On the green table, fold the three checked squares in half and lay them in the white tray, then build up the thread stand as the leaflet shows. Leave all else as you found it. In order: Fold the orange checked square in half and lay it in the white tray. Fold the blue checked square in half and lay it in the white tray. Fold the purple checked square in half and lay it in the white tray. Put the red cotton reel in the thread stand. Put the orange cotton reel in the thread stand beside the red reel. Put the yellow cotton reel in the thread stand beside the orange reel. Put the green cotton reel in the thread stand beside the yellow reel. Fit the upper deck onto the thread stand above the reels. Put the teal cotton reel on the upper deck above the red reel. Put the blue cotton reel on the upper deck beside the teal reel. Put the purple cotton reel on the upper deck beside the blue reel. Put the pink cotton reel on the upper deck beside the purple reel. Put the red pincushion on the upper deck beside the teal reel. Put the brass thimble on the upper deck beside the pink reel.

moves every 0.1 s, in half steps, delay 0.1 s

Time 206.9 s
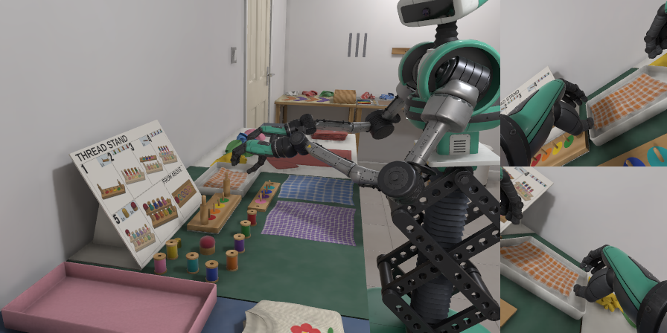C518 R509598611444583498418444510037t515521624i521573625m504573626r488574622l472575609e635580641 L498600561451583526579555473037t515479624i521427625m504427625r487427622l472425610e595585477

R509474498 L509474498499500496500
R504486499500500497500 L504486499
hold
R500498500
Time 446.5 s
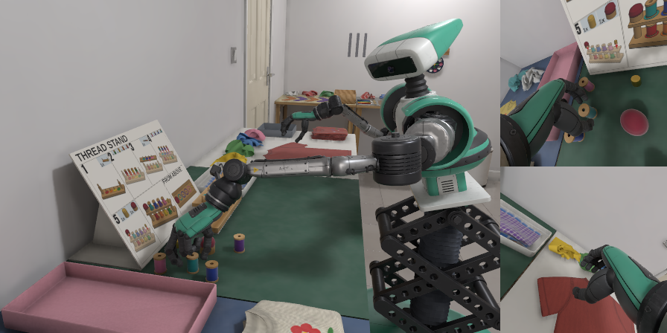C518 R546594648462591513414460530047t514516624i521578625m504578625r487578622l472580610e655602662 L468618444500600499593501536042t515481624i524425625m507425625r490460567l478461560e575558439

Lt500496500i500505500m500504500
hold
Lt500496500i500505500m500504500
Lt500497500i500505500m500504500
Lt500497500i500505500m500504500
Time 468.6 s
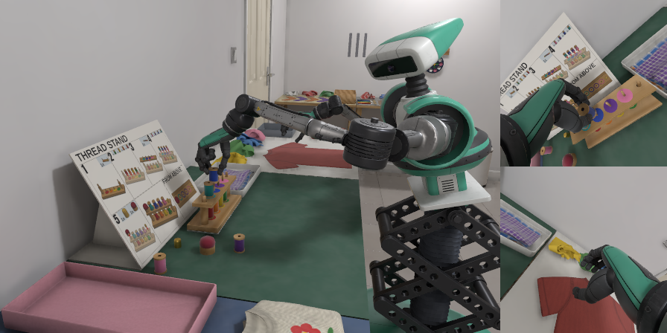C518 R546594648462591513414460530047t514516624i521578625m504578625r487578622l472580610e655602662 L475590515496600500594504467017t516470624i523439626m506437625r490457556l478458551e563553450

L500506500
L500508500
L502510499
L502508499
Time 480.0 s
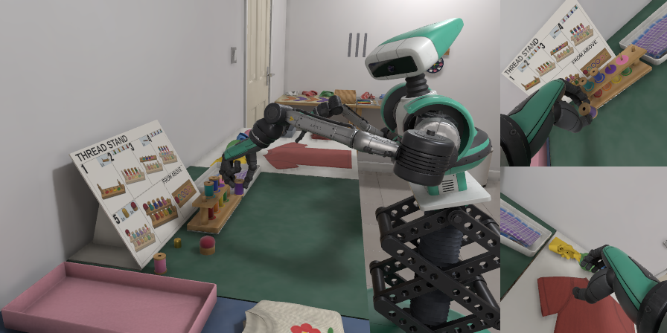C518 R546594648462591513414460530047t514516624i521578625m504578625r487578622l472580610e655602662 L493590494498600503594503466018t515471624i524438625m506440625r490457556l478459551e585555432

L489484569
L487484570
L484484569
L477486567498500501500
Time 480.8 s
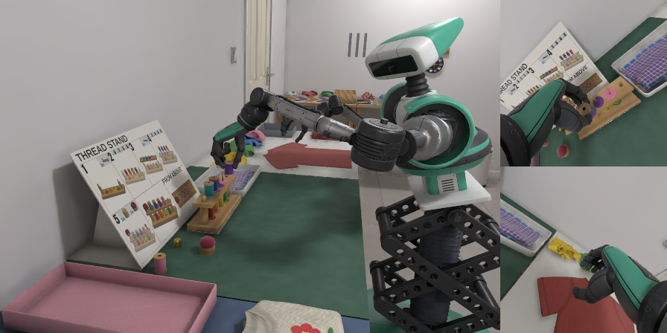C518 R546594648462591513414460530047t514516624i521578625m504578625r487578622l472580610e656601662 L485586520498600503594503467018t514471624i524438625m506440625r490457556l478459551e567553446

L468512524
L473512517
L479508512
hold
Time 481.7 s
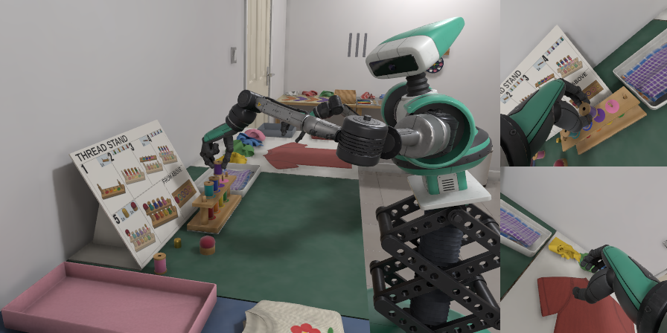C518 R546594648462591513414460530047t514516624i521578625m504578625r487578622l472580610e656601661 L478588525498600503594503467018t515471624i524438625m506439625r490457556l478459551e561552454

L503502500
L501504502
L501506502
L500504500
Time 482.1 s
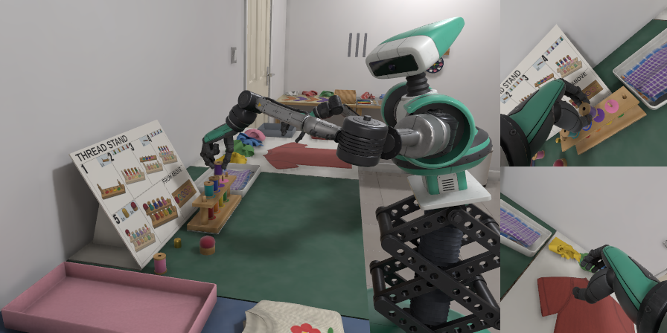C518 R546594648462591513414460530047t514516624i521578625m504578625r487578622l472580610e656601661 L478588525498600503594503467018t515471624i523438626m506439625r490457556l478459551e561552454

L500504500
hold
L500504500
L502504499
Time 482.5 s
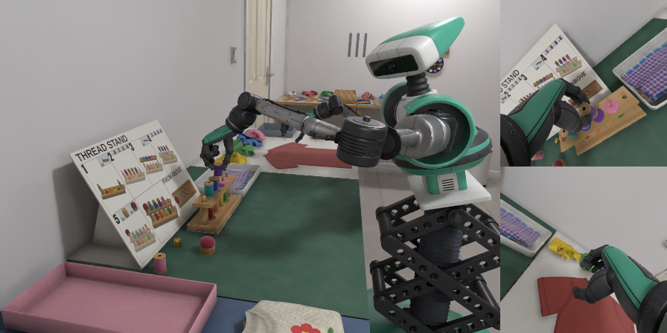C518 R546594648462591513414460530047t514516624i521578625m504578625r487578622l472580610e656601661 L478589525498600503594503467018t515471624i523438626m506439625r490457556l478459551e561553454

L502504499
L500504500
L500506500
L501508502
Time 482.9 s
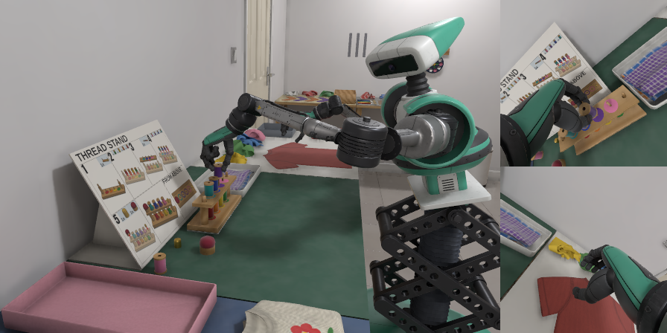C518 R546594648462591513414460530047t514516624i521578625m504578625r487578622l472580610e656601661 L478590525498600503594503467018t515471624i523438626m506439625r490457556l478459551e561553454

L501508502
L500508500
L500508500
L502508499
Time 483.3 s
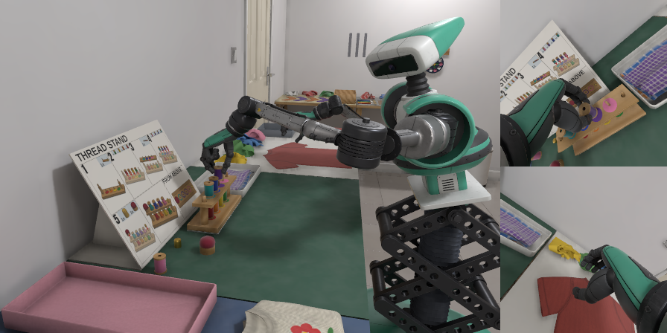C518 R546594648462591513414460530047t514516624i521578625m504578625r487578622l472580610e656601661 L478592525498600503594503467018t515471624i523438626m506439625r490457556l478459551e561554454

L502508499
L500510500
L500510500
L500510500
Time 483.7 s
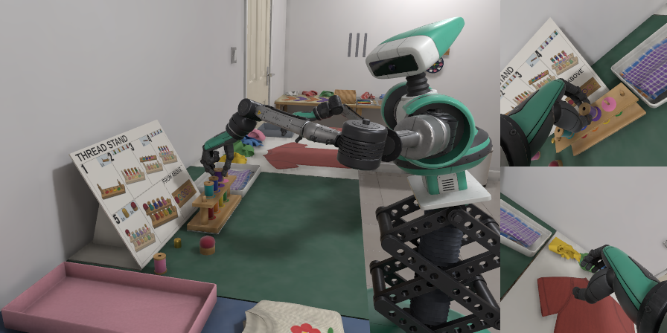C518 R546594648462591513414460530047t514516624i521578625m504578625r487578622l472580610e656601661 L478594525498600503594503467018t515471624i523438626m506439625r490457556l478459551e561554454

L502508499
hold
L500502500
L500502500
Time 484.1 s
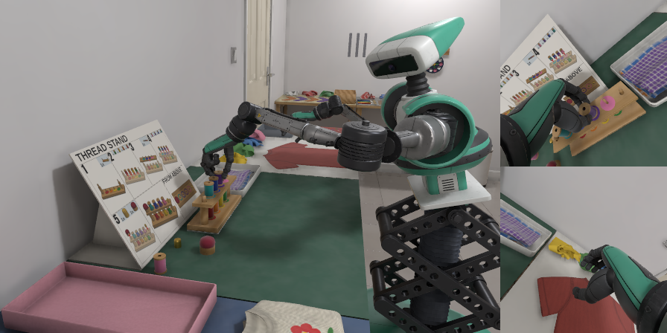C518 R546594648462591513414460530047t514516624i521578625m504578625r487578622l472580610e656601661 L478596525498600503594503467018t515471624i523438626m506439625r490457556l478459551e561555453

L500504500
L500504500
L500504500
hold
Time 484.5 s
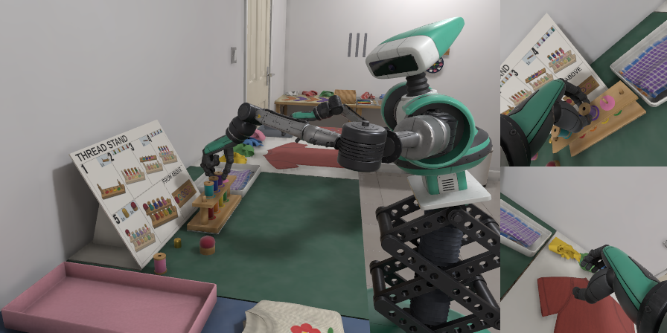C518 R546594648462591513414460530047t514516624i521578625m504578625r487578622l472580610e656601661 L478596525498600503594503467018t515471624i523438626m506439625r490457556l478459551e561555453

hold
Lt501487496i499508497m500505498
Lt500501500i500501500m500501500
Li500499500m500499500
Lt500501500i500498500m500498500
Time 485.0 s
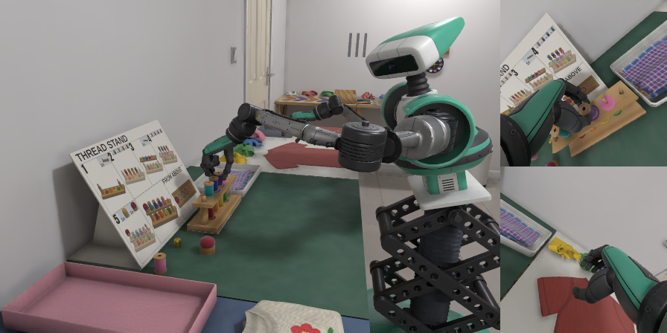C518 R546594648462591513414460530047t514516624i521578625m504578625r487578622l472580610e656601661 L478597525498600503594503467019t514472624i524437626m506439625r490457556l478459551e561555454

Lt500501500i500498500m500497500
Lt500502500i500497500m500497500
Lt501508500i500492500m500491500r500500503l500500502
Lt501507500i500492500m500491500r500501504l500501503
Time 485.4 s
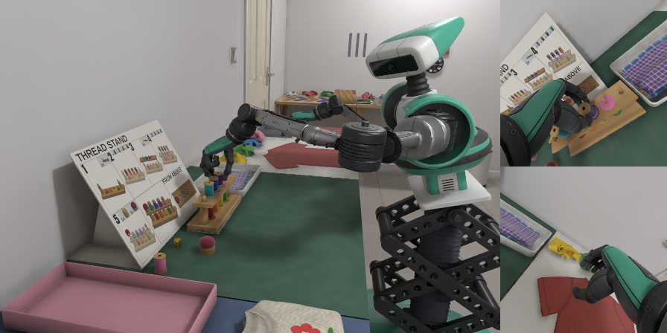C518 R546594648462591513414460530047t514516624i521578625m504578625r487578622l472580610e656601661 L478597525498600503594503467024t514474624i524435626m506436625r490457556l478459551e561556454

Lt501504500r500502507l501502506
hold
Lr500499503l500500503
Lr500500502l500500502
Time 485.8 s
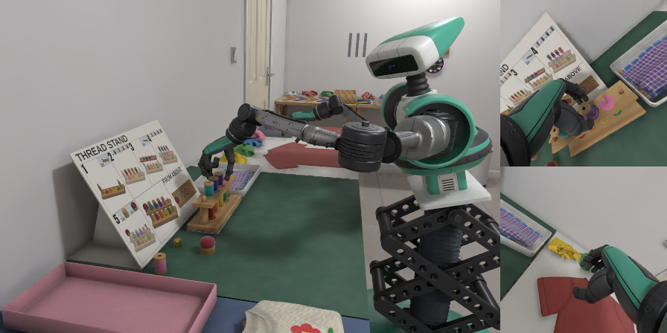C518 R546594648462591513414460530047t514516624i521578625m504578625r487578622l472580610e656601661 L478597525498600503594503467038t515480624i524427626m506427625r490459563l478461557e561556453

Lr500500502
Lr500501502
Ll501500501
hold
Lr500500501
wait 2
L500490500t500494500i500507499m500505500
L500480500t500498500i500503500m500501500
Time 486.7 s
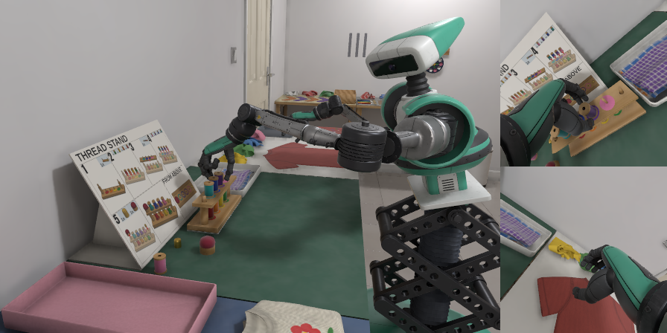C518 R546594648462591513414460530047t514516624i521578625m504578625r487578622l472580610e656601661 L478597525498600503594503467038t515480624i524427626m506427625r490460566l479461559e561556453

L500468500t500490498i499506499m500504499r500500498l500500499
L502464499t500503500i500495500m501497500r500501500l500500501
L504464489499496498500t500505500i500494500m501496500e502478499
L507468477497492497500t500506501i500495500m500497501r500500501l500500501e505480493
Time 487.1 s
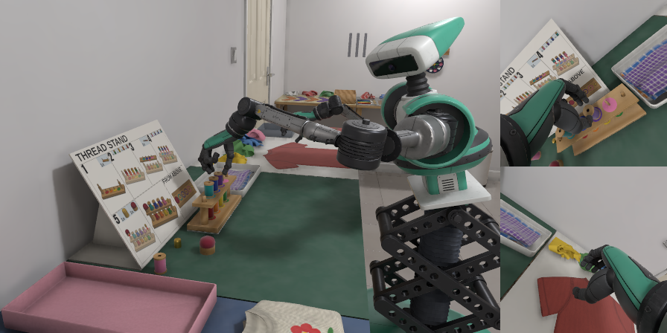C518 R546594648462591513414460530047t514516624i521578625m504578625r487578622l472580610e656601661 L478592525498600503594503467028t515474623i523431625m506430625r490460565l479461559e561554454

L506474457495490497500t500505500i500496500m500496500
L505482439495488497500
L499490429497486497500
L495496427499486498500
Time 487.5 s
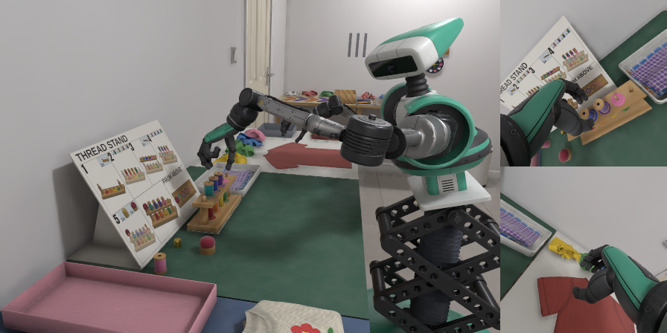C518 R546594648462591513414460530047t514516624i521578625m504578625r487578622l472580610e655602662 L479587517499600500596501473042t515481624i524424625m506425625r490460566l478461560e563551451

L489500426500486500500
L485500427500486500500
L482502427500486500500
L479502427500486500500
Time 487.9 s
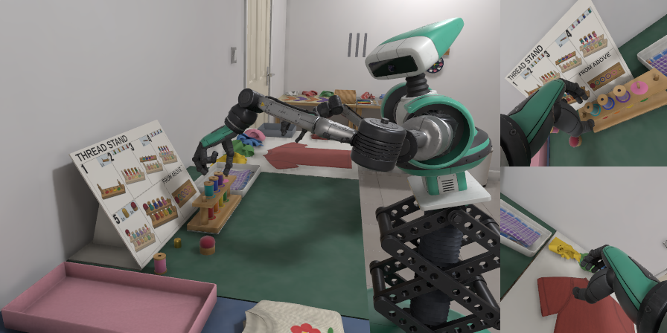C518 R546594648462591513414460530047t514516624i521578625m504578625r487578622l472580610e655602662 L477586503500600500599500483043t515482624i524424625m506424625r490460566l478461560e567552446

L478502428500486500500e510498490
L475502428500486500500e511496491
L474502431498486501500e508496494
L473502432498486501500
